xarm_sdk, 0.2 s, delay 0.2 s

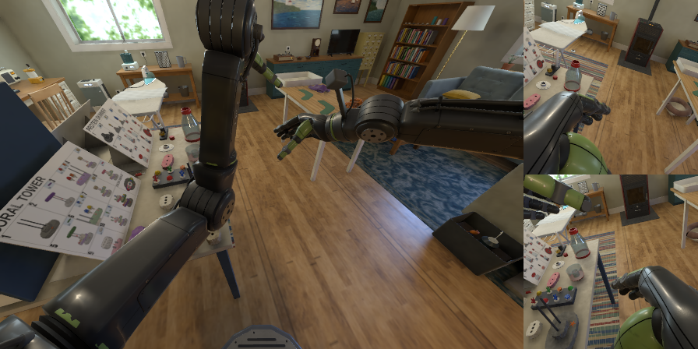R 508 -49 375, 2 76 -65, 100 -1 2, 96, tips 15 -12 123, 21 106 124, 4 106 125, -13 107 122, -28 104 102. L 592 4 508, 56 -55 -62, -71 -71 -1, 96, tips 15 12 123, 21 -106 124, 4 -106 125, -13 -107 122, -28 -104 102. Base. Head 0 42. Camera 105 0 622, 74 0 -67, 0 -100 0
right.set_servo_cartesian([507.5, -49.2, 374.9, 178.0, -49.5, 91.0])
right.set_gripper_position(850)
right.move_thumb(15.0, -12.1, 123.1)
right.move_index(21.1, 105.7, 124.2)
right.move_middle(4.0, 106.4, 125.3)
right.move_ring(-12.5, 106.8, 121.6)
right.move_little(-28.1, 104.4, 102.2)
left.set_servo_cartesian([592.5, 3.6, 507.8, -179.4, -52.0, -45.3])
left.set_gripper_position(850)
left.move_thumb(15.0, 12.0, 123.1)
left.move_index(21.1, -105.7, 124.2)
left.move_middle(4.0, -106.2, 125.3)
left.move_ring(-12.5, -106.9, 121.6)
left.move_little(-28.1, -104.4, 102.2)
base.move(0.0, 0.0, 0.0)
head.move(-0.1, 42.0)

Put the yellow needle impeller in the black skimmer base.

right.set_servo_cartesian([510.9, -51.6, 372.9, 178.3, -49.6, 90.7])
right.move_thumb(14.9, -12.0, 123.1)
right.move_index(21.1, 105.6, 124.3)
right.move_middle(3.9, 106.3, 125.3)
right.move_ring(-12.6, 106.7, 121.6)
right.move_little(-28.2, 104.3, 102.2)
left.set_servo_cartesian([595.7, 0.7, 506.2, -179.4, -51.8, -45.4])
left.move_index(21.1, -105.6, 124.2)
left.move_middle(3.9, -106.2, 125.3)
base.move(17.5, -20.5, 2.0)
